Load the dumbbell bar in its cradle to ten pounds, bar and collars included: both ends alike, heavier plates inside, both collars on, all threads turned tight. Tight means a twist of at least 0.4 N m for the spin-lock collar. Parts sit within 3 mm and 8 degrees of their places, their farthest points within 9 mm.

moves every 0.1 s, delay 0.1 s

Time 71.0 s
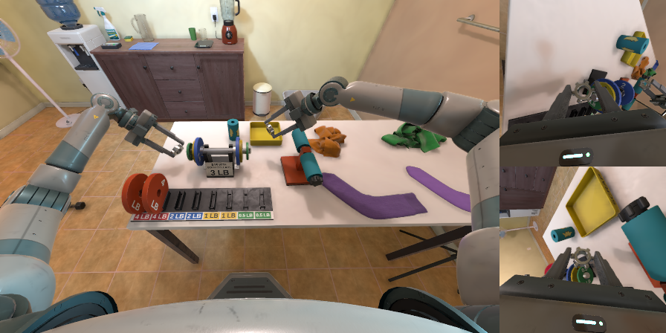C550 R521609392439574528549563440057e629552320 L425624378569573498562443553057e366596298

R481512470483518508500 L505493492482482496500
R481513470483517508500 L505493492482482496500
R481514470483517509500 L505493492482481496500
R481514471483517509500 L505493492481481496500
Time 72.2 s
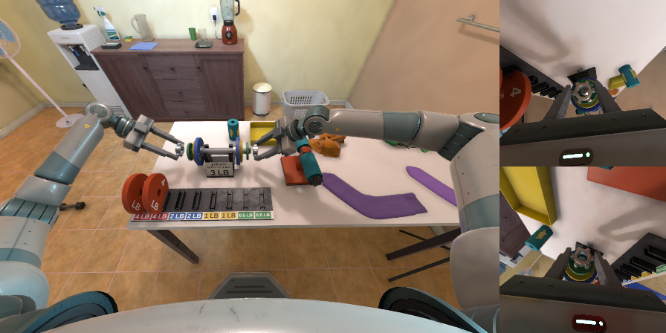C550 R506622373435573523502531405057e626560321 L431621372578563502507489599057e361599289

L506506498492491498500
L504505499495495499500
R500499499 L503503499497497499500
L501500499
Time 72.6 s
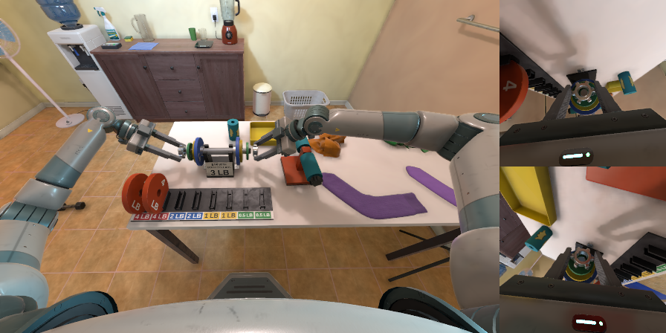C550 R506622373435573523502531405057e626560322 L432623372579562503499496600057e361600288

hold
hold
hold
R498499499e496499503 L505498499
R494499499e494498505 L508498499
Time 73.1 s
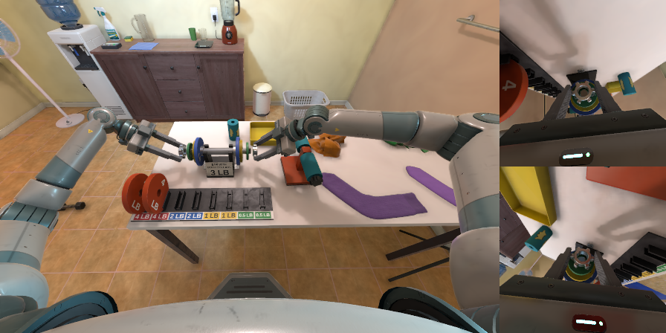C550 R506622373435573523502531405057e626560322 L432623372579561503498497600057e361600288

R492498499 L511498499
R492498499499500500500 L510498499502500500500
R495498499494500500500 L507498500507500500500
R497499498487500500500 L504498501514500500500
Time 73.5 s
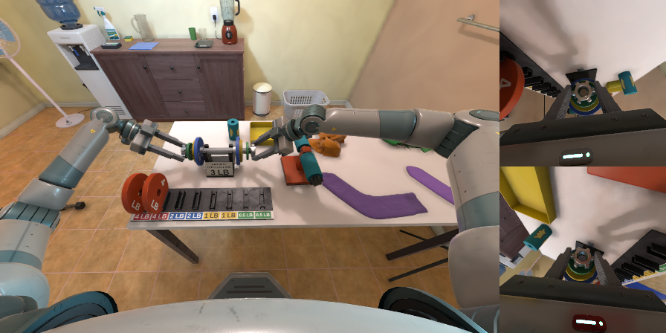C550 R504622373436573522502530405057e624559323 L435623372579562504499496600057e362600288

R498499497482501500500 L504497501519500500500
R498499497480501500500 L504497501521500500500
R498499497479501500500 L504497501522500500500
R498499497478501500500 L504497501522500500500
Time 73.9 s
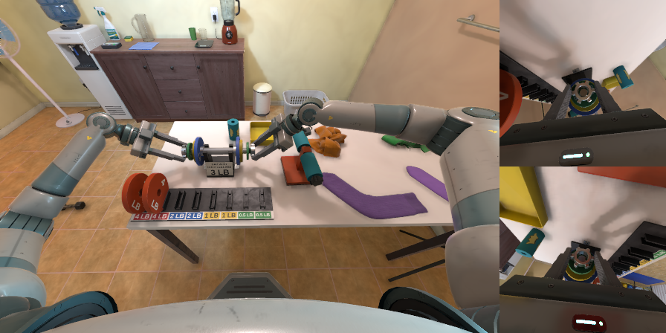C550 R504622373436577505502508400057e620559326 L435622372578560517499474597057e359603281

R498499497478500500500 L504497501523500500500
R498499497479500500500 L503497501521500500500
R501498498485500500500 L501497500516500500500
R503498498 L498497500
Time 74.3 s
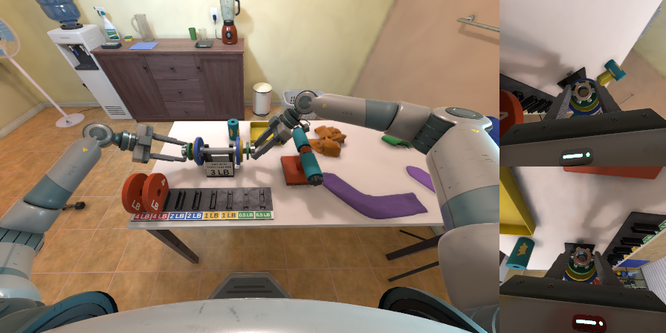C550 R504622372436576489502487401057e616561328 L435622373578555529499455589057e357605275

R504498499
hold
hold
hold
R503499499500501500510 L499498499501500500510
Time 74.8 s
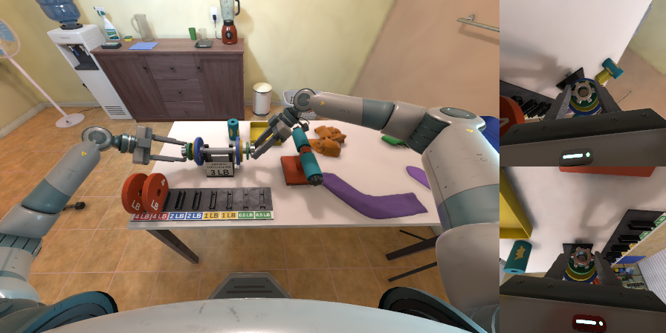C550 R504622372436576486502483401057e614562329 L435622373578554532499450587057e357606273

R501499499500500499507 L501498499501499501507
R500499498500499495500 L501499498500496507500
R500499498501498489500 L501500498499492514500e495489504
R501499499506498484500 L500499498498489519500
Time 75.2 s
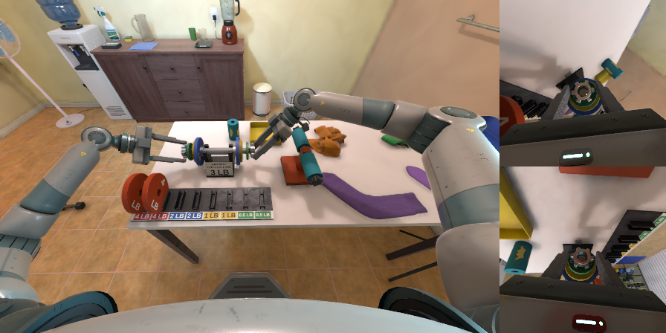C550 R504622372437577486501483401064e613561330 L435622373577555533499450586064e356605273

R501499500511498481500 L500499498497488522500
R501500500515498480500 L499499499497488523500
R501500501517499480500 L499498500496488523500
R502500501518500480500 L499499500496488523500
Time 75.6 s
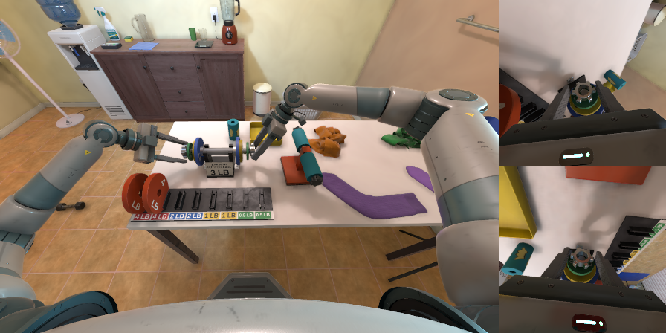C550 R504622372453588492501492400064e608552334 L435623373558571539499452588064e355600276

R502499501518501481500e474463509 L499499499496488522500
R502499501515501484500 L499498499497490519500
R501499501511501488500 L499498499497492515500
R501499500509501491500 L500498499498494512500
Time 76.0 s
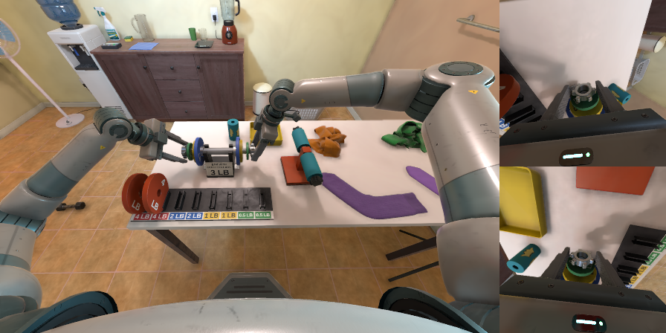C550 R504623373473596510501510401064e601540336 L434623373534584542499456590064e358597286

R499500498507500492500e488516506 L500499499498495511500
R500500498507501491500e493551506 L500498500498495511500e509499515
R502501495505502488500e486576507 L500498503498494514500
R504504495504504486500e478585505 L500498507499492517500
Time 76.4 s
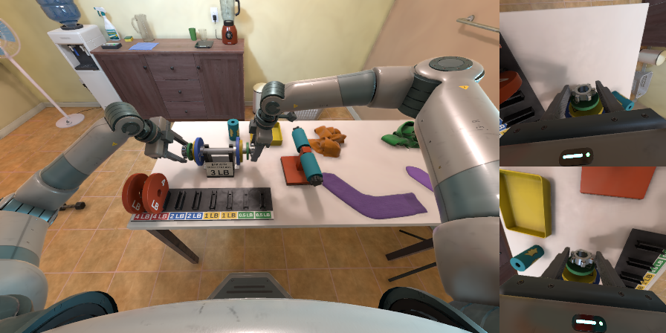C550 R504623373483597518502519402064e597542338 L434623373520589541499458591064e362596293

R504517498503504489500e478577501 L501511512497494514500
R501532503503503494500e482561498 L502526515496496509500
R499544508504501497500 L503538517495498504500
R498548512504500499500 L504544515494499501500
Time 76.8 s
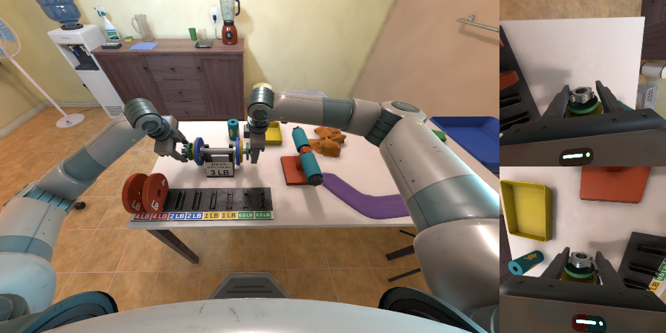C550 R504628374496597524501525403065e590569339 L433627376503592538499462592066e370597302

R498534516 L504536505
R500516517 L503522492
R501489510 L502497484
R501468499 L500474480
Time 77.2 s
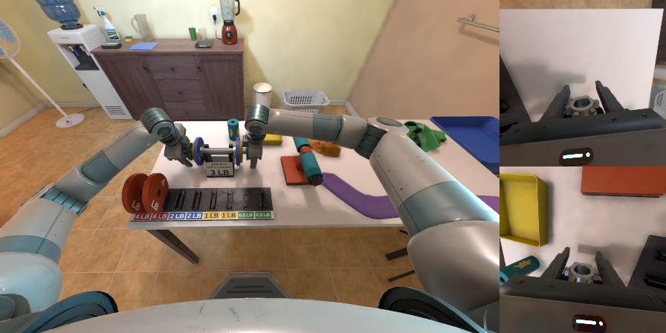C550 R504638378496596527501527404064e588574338 L434638378503594535499465594064e372601301

R501454491 L501459479
R502452487 L500455481
R502464484e501487502 L500463492
R502484482500500500500e501509498 L500478504
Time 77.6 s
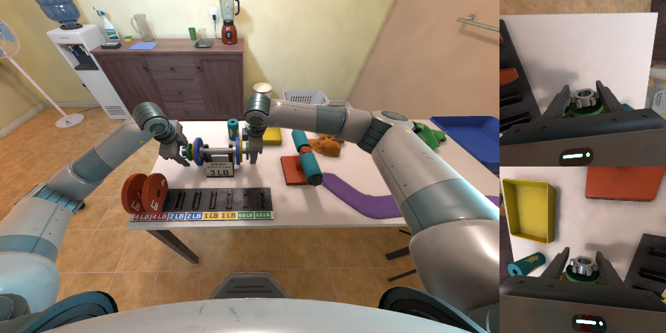C550 R503628376496596528501528404065e589569339 L434628373503594535498465594066e371597302

R501509489e499525495 L501501514
R500531499 L503524518
R498544506 L504539518
R497547511 L504543517
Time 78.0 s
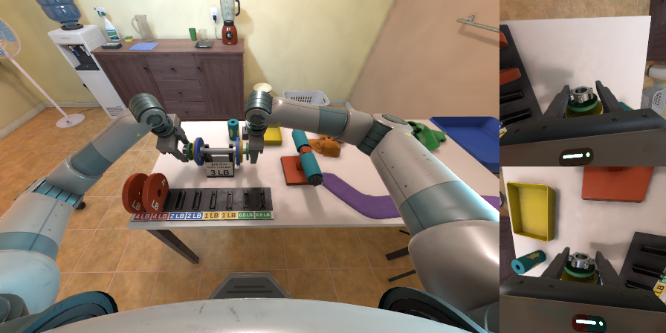C550 R504627374496596528501528404065e589573338 L434626375503594534499466594066e372596304

R498533515 L503534507
R499515516 L503520494
R500488510 L502496484
R501468499 L501474480e493489501
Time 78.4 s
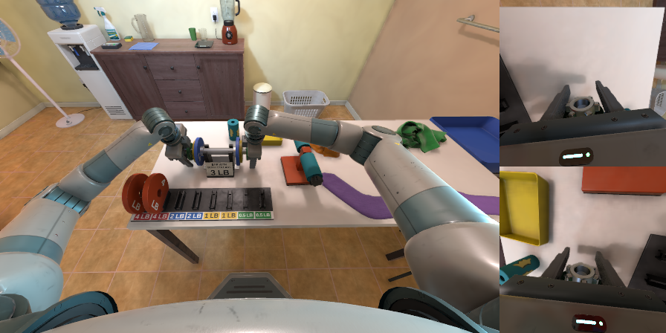C550 R503639378496596527501527404065e587579337 L435638377503594534498466594065e373602301

R501454490 L501459479
R501450487 L501454481
R502464484 L500463491
R502483483 L500477505
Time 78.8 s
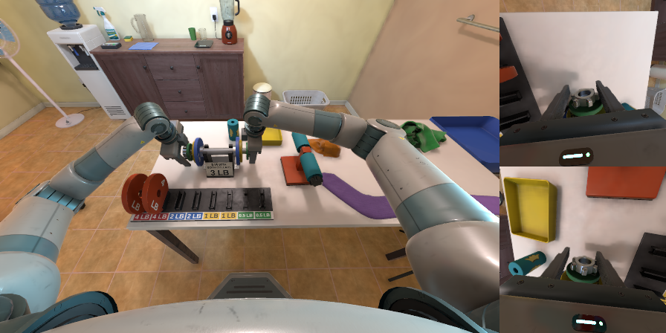C550 R503628376496596528502528404066e587574338 L435628373503594534498466594065e371597302

R501509489 L500501514
R499530498 L502523518
R498544506 L503539519
R497547511e495523495 L503543518
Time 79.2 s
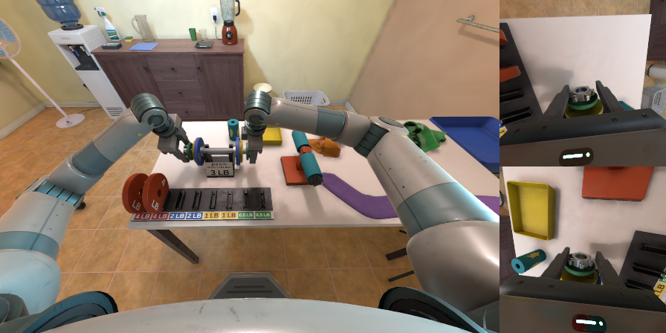C550 R503627374496596528501528404065e588575338 L435626375503594534499466594065e372596305

R497534514e494514498 L503535507
R499514517 L503520494
R500489509 L502497483
R501468499 L501474480
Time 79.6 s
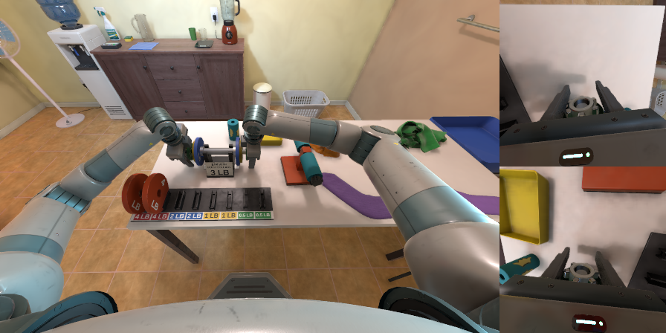C550 R502638378496596527501527404064e586580337 L436638378503594534499466594064e374601302

R501454491 L501458480
R502450489 L501455479
R502462492 L500466483
R502476496
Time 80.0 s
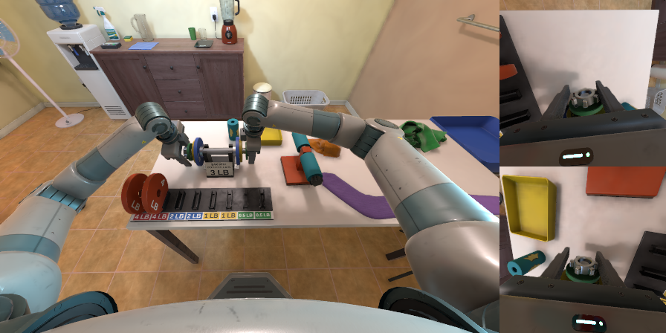C550 R502628376496596528502528404066e586574338 L436628373503594535498465594066e372598303

L499492493
hold
hold
hold
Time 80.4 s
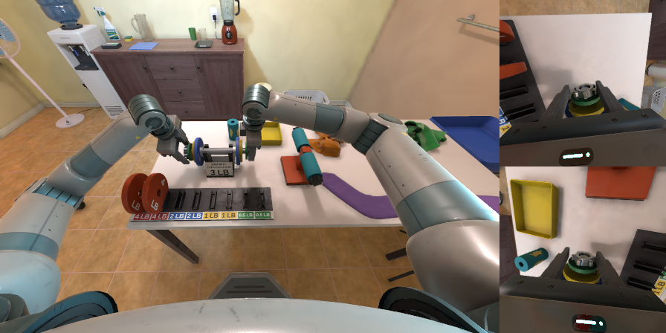C550 R502623375496596527502527404066e586572339 L437623371503594535499465594065e371596304

R502499494 L498497505
R502504488 L498497512
R501518490 L500509517e506499506
R499533499 L502526519
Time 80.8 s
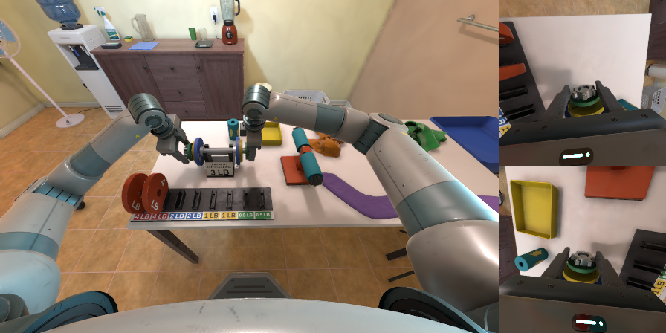C550 R502623373496596528501528404065e587573339 L436623373503594535498465594064e372595305

R498545505 L503539518
R497547511 L503543517
R497534514 L503535506
R498514516 L502520493
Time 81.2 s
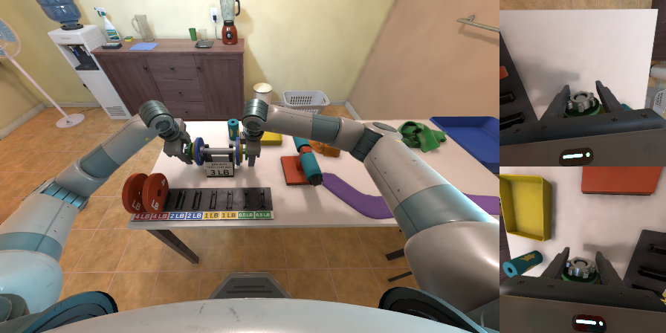C550 R501636376496596528501528404065e586580337 L436635378503594534499466594065e374600303

R500489510 L502496484
R501468500 L501474480
R501454491 L502459479
R502450487 L501455481
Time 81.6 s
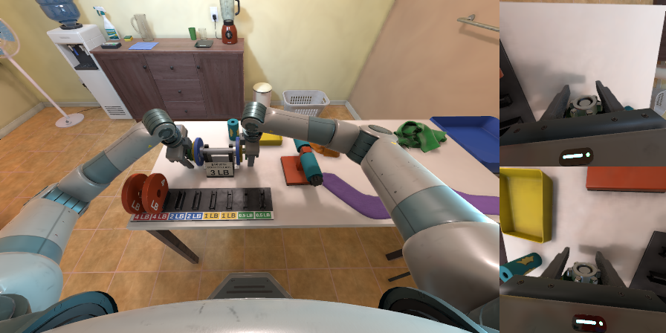C550 R501634378496596528502528404065e585577338 L437633375503594535498465594066e373599302

R502464483 L500463491
R502483482 L500477504
R501510487 L500501513
R499530498 L502523518
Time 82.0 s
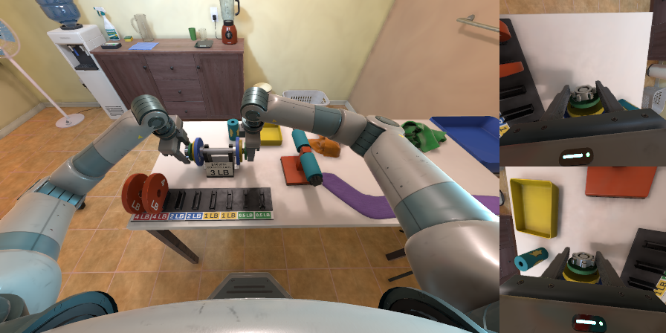C550 R501624373496596528501528404064e586574339 L437623373503594535498465594064e373596305

R498543506 L503539519
R497548510 L503543517
R497534514 L503534506
R498515516 L502520493
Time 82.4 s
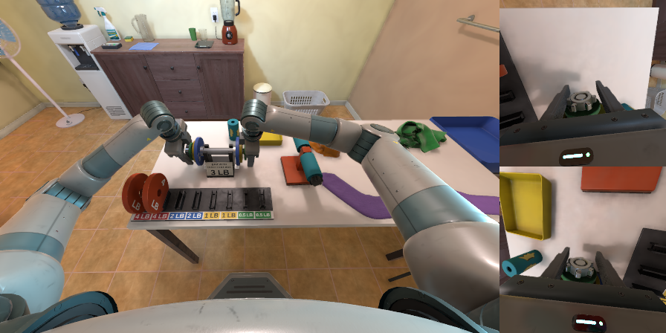C550 R501636376496596528501528404065e585581337 L437635379503594534499466594064e375601304

R499489510e496490504 L501497483
R500467499 L500474479e493489501
R501454491 L501459479
R502451487 L501455480
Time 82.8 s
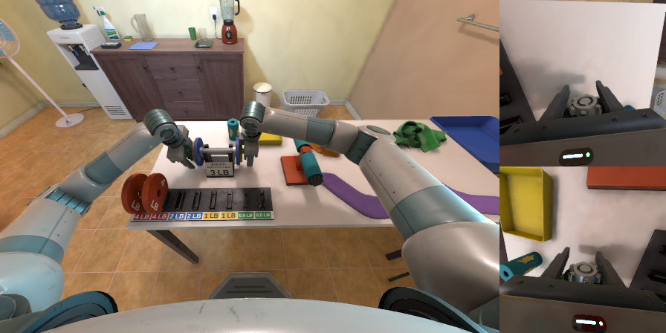C550 R500635378496596527502528404066e584579337 L438635375503594535498465594066e374601302

R502463484 L500463491
R502484481 L500477504
R501509488 L500501513
R499530498 L502523518
